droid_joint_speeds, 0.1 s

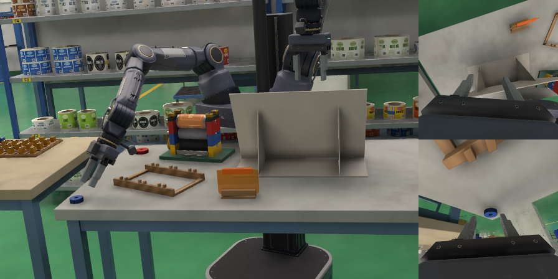R joints 9 79 24 49 -91 42 -109, 773 -218 53, 57 -23 -79, 38 92 0, 54. L joints 8 12 -7 90 -19 74 -10, 427 373 323, 0 0 -100, -1 -100 0, 66. Torso joints 595. Base. Camera 1878 925 565, -82 -51 -26, -51 85 -8

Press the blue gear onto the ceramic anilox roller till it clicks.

[-0.04, 0.11, -0.25, -0.08, -0.46, -0.31, 0.47, 0.51, 0.00, 0.00, 0.00, 0.00, 0.00, 0.00, 0.00, 0.40, 0.000, 0.000, 0.000, 0.00]
